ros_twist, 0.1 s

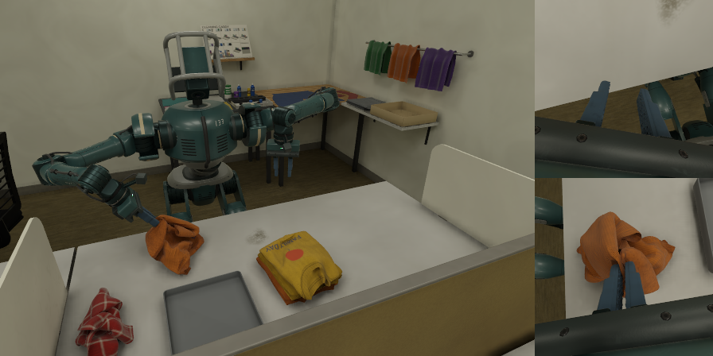R 432 -222 151, -7 58 -81, 99 11 0, 6. L 339 235 189, -1 1 -100, -47 -88 0, 36. Base. Camera 1300 -179 706, -83 31 -46, 35 94 0

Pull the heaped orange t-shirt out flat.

right_twist: {linear: {x: -0.014, y: 0.051, z: 0.119}, angular: {x: 0.12, y: 0.03, z: -0.01}}
right_gripper: {position: 0.007}
left_twist: {linear: {x: 0.000, y: 0.000, z: 0.000}, angular: {x: 0.00, y: 0.00, z: 0.00}}
left_gripper: {position: 0.036}
cmd_vel: {linear: {x: 0.000, y: 0.000}, angular: {z: 0.00}}
